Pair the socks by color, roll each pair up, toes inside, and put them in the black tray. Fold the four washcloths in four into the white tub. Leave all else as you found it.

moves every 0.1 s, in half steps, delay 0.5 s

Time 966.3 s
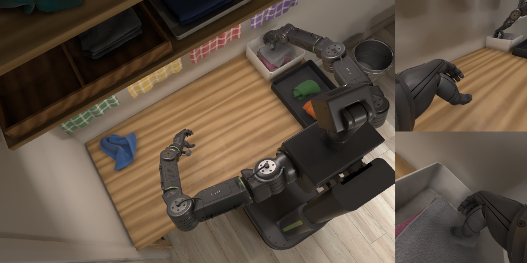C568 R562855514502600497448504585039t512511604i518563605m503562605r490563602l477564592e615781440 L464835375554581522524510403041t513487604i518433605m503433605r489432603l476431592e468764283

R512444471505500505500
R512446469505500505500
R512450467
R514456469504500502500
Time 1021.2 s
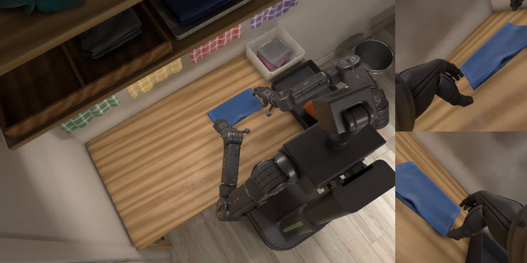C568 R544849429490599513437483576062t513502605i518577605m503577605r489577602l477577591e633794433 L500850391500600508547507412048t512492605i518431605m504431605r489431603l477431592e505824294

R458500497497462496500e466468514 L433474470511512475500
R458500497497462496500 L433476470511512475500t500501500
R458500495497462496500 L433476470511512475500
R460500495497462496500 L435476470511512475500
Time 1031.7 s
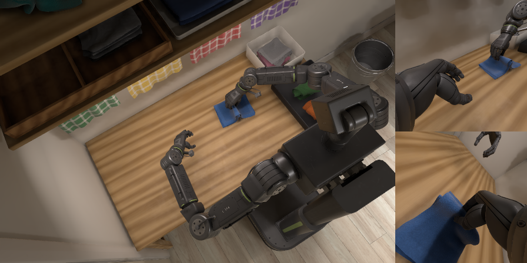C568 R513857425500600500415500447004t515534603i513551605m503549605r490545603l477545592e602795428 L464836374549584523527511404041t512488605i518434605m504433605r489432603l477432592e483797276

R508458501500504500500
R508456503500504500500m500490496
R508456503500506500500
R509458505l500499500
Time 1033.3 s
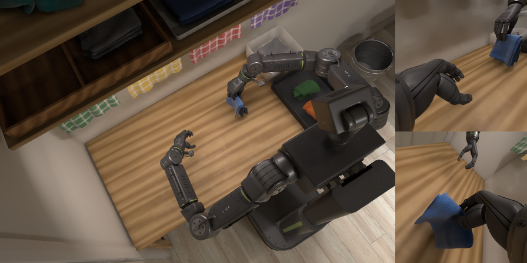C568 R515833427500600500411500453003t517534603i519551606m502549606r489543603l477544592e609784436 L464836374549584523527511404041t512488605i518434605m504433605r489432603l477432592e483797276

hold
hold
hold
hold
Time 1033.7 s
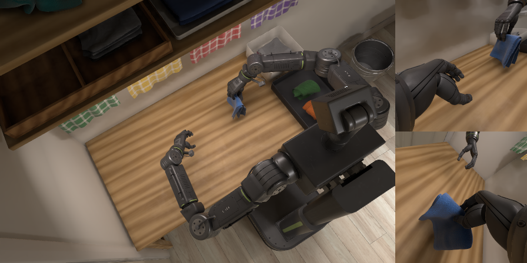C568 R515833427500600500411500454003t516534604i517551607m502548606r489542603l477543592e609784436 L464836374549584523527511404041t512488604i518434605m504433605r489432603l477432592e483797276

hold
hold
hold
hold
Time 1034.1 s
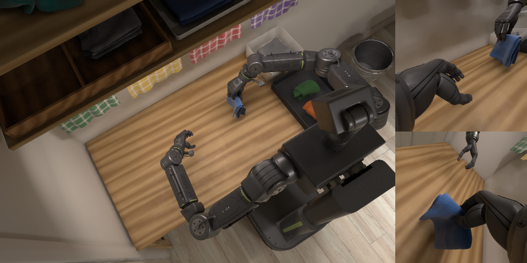C568 R515833427500600500411500454003t516534604i517551607m502548606r490542603l477543592e609784436 L464836374549584523527511404041t512488605i518434605m504433605r489432603l477432592e483797276

hold
hold
hold
hold
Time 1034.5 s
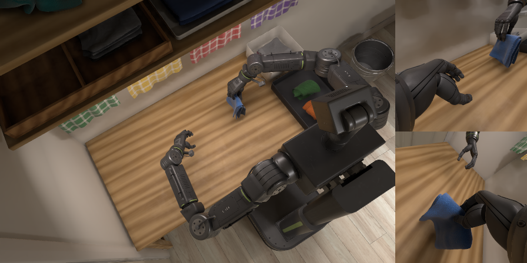C568 R515833427500600500411500453003t516534604i517551607m502548606r490542603l477543592e609784436 L464836374549584523527511404041t512488605i518434605m504433605r489432603l477432592e483797276

hold
hold
hold
hold
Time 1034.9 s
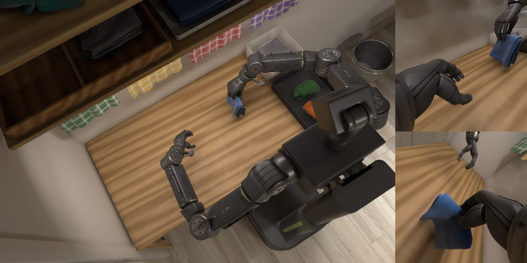C568 R515833427500600500411500453003t516534604i517551607m502548606r490542603l477543592e609784436 L464836374549584523527511404041t512488605i518434605m504433605r489432603l477432592e483797276

hold
R509488505500506500500
R519478510500514500500
R530464518500522502500
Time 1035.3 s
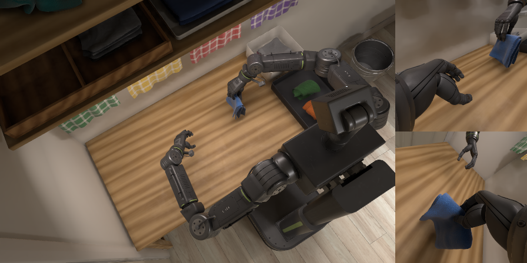C568 R515833427500600500411500454003t516534604i517551607m502548606r490542603l477543592e609784436 L464836374549584523527511404041t512488605i518434605m504433605r489432603l477432592e483797276

R537456523500528502500
R543454526500532500500
R545456526500534500500
R545462526500534500500
R543466526500532500500
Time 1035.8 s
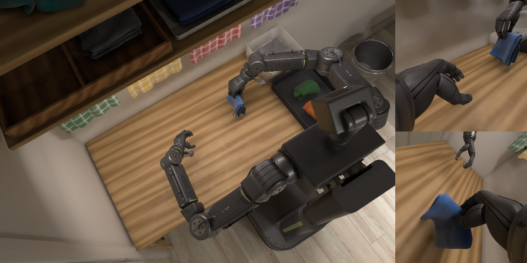C568 R516831428500600500410500456003t516534604i517551607m502548606r490542603l477543592e610783436 L464837374549584523527511404041t512488605i518434605m504433605r489432603l477432592e483797276

R543472526500532500500
R543474526500532500500
R543476526500534500500
R543476526500534498500r500498499
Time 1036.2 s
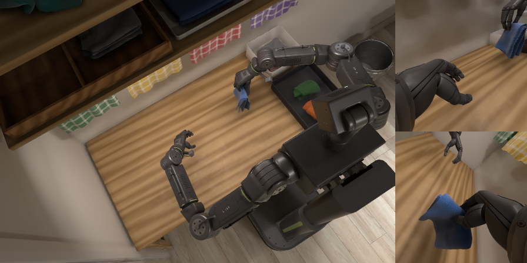C568 R524823433500600500403499476003t516534604i517551607m502548606r490542603l477543592e619779439 L464836374549584523527511404041t512488605i518434605m504433605r489432603l477432592e483797276

R543478526500534498500e536480502
R543480524500534500500
R543482524500532500500
R545484524500532500500
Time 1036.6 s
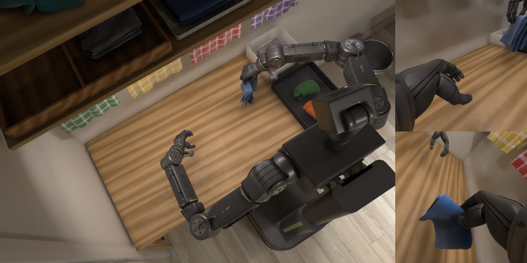C568 R531818438499600500400499496003t516534604i517551607m502549606r490542603l477543592e628777441 L464836374549584523527511404041t512488605i518434605m504433605r489432603l477432592e483797276

R547486526500534500500
R549490526500534500500i499477490
R549492528500534500500
R553494529500534500500l500499500
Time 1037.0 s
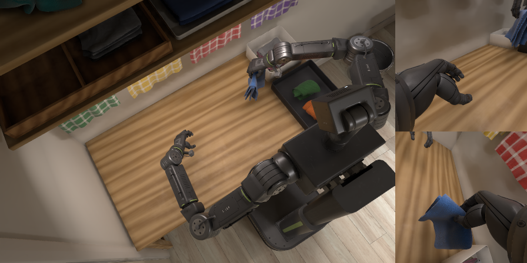C568 R538814443500600500401500516003t515534604i517551607m502549606r489542603l477543592e635774441 L464836374549584523527511404041t512488604i518434605m504433605r489432603l477432592e483797276

R557494531500534500500m502488494
R561496532500532500500
R564496536500532498500
R566496536500532498500
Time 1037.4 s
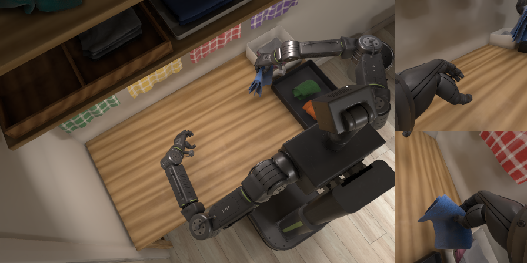C568 R545812447500600500406500533003t515534604i518551607m502549606r489542603l477543592e642772440 L464836374549584523527511404041t512488605i518434605m504433605r489432603l477432592e483797276

R570498539500534500500
R570498539500534500500
R572498539500534500500e547484482
R570498539500532500500t502531482
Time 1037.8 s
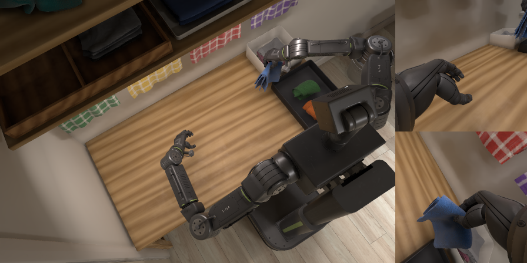C568 R555812453499600500416500554003t516534604i519550607m504549606r489542603l477542592e650772439 L464836374549584523527511404041t512488605i518434605m504433605r489432603l477432592e483797276

R570502539500528500500
R568504537500524498500
R564508534502520498500
R559510529502516498500
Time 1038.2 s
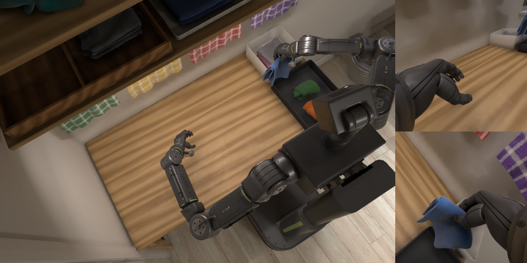C568 R567811461500600500428500570003t515534604i519550607m504549606r489542603l477542592e658770436 L464836374549584523527511404041t512488605i518434605m504433605r489432603l477432592e483797276

R548510522500512500500
R536506517500510500500
R521504509
hold
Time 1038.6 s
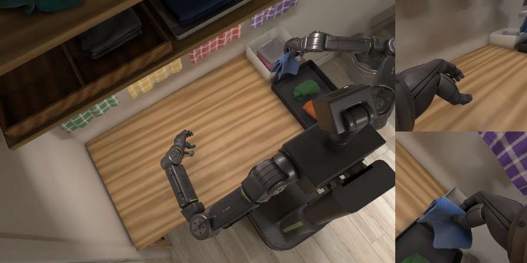C568 R579812468500600499441500581003t515534604i519550607m504549606r489542603l477542592e666768432 L464836374549584523527511404041t512488605i518434605m504433605r489432603l477432592e483797276

hold
hold
R502498498
hold
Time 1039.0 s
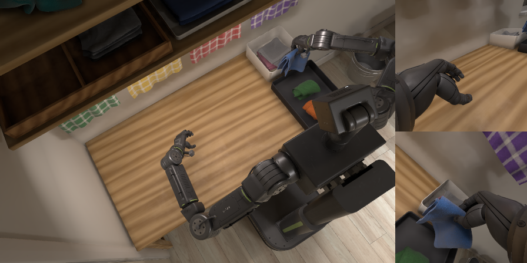C568 R586814472500600500447500585003t515534604i519550607m504549606r489542603l477542592e671767429 L464836374548584523527511404041t512488605i518434605m504433605r489432603l477432592e483797276

hold
hold
R501506494
R502514486
R502526480
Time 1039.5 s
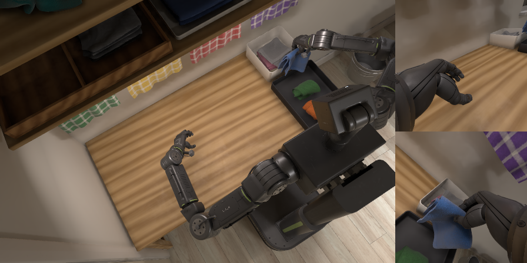C568 R587814472500600500447500585003t515534604i519550607m504549606r489542603l477542592e672767429 L464836374548584523527511404041t512488605i518434605m504433605r489432603l477432592e483797276

R501532478
R497540479
R494544483
R493542491
R492538501
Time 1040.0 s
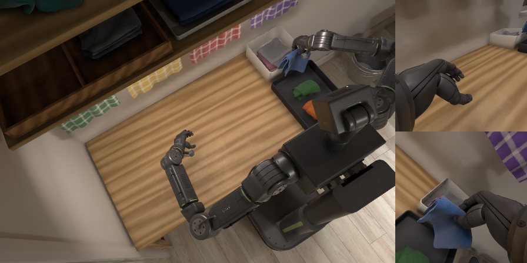C568 R587815472500600500447500585003t515534604i519550607m504549606r489542603l477542592e672767429 L464836374548584523527511404041t512488605i518434605m504433605r489432603l477432592e483797276

R488532515
R485528526
R479524536
R479520540e468510518
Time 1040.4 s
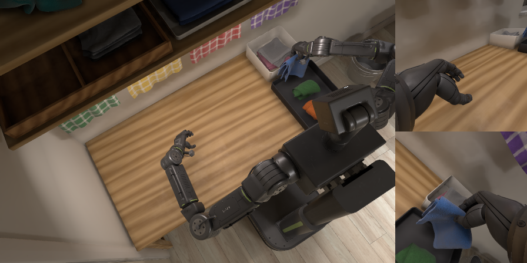C568 R586822468500600500447500585003t515534604i519550607m504549606r489542603l477542592e672769428 L464836374548584523527511404041t512488605i518434605m504433605r489432603l477432592e483797276

R479518538
R477514537
R479514536
R477514535
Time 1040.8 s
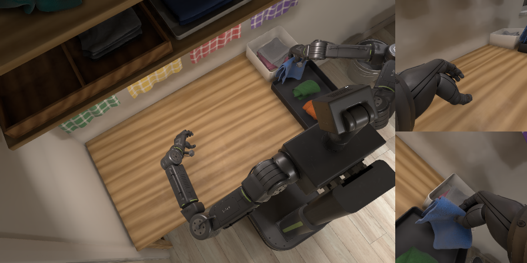C568 R584828470500600500447500585003t515534604i519550607m504549606r489542603l477542592e669772430 L464836374548584523527511404041t512488605i518434605m504433605r489432603l477432592e483797276

R479514538
R479512538
R479512538
R477512537504500502500
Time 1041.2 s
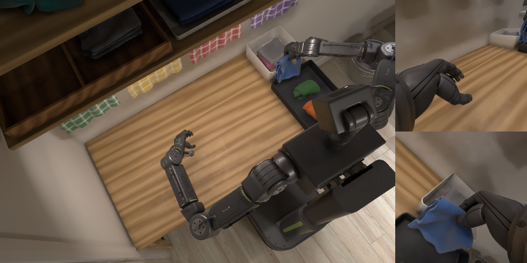C568 R580832477500600500447500585003t515534604i519550607m504549606r489542603l477542592e663774433 L464836374548584523527511404041t512488605i518434605m504433605r489432603l477432592e483797276

R479512538
R479512538504502502500
R479512536504502502500
R479514536506500503500
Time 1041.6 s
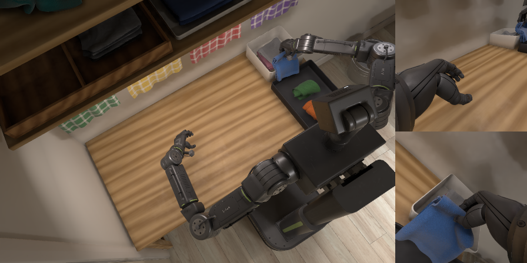C568 R576834484500600500447501585003t515534604i519550607m504549606r489542603l477542592e657777435 L464836374548584523527511404041t512488605i518434605m504433605r489432603l477432592e483797276

R479514536506500503500
R479516536506500503500
R480518534506500503500
R480520534506500503500e457508507
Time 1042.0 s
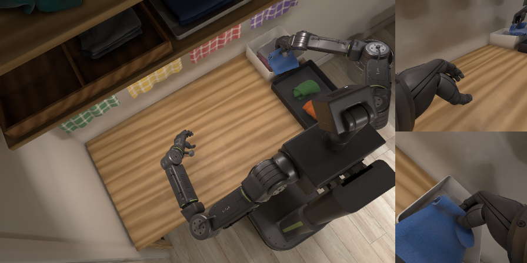C568 R572837491499600501447499585003t515534604i519550607m504549606r489542603l477542592e651779437 L464836374548584523527511404041t512488605i518434605m504433605r489432603l477432592e483797276

R482522532e455508504
R482524532504500502500e453508504
R484524528
R487524525
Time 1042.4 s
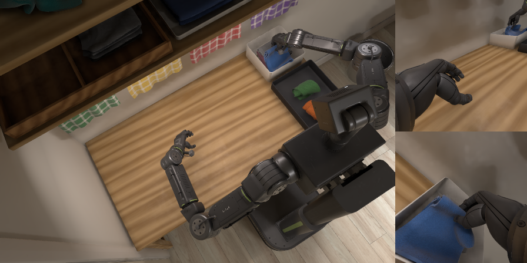C568 R568839497498600503447496585003t515534604i519550607m504549607r489542603l477542592e644781438 L464836374548584523527511404041t512488604i518434605m504433605r489432603l477432592e483797276

R490520519502502500500
R492516513
R497508508
hold
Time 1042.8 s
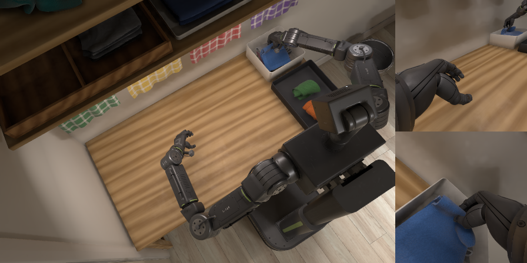C568 R564844503497600505447494585003t515534604i519550607m504549607r489542603l477542592e637782438 L464836374548584523527511404041t512488605i518434605m504433605r489432603l477432592e483797276

hold
hold
hold
hold
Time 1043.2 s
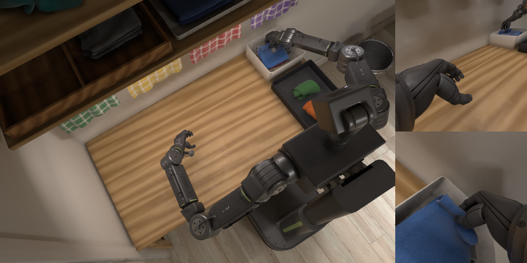C568 R561848507496600505448493585003t515534604i519550607m504550607r489542603l477542592e631784438 L464836374548584523527511404041t512488605i518434605m504433605r489432603l477432592e483797276

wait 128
R500500502496500498500
R497500506493500495500
R495500509489500495500
R495498509489500495500t502530483
R497500506493500495500t501523489i497482493m500490495r500500499l500503500
R498500504496500498500t499509496i498491496m500495497r500504499l500503499
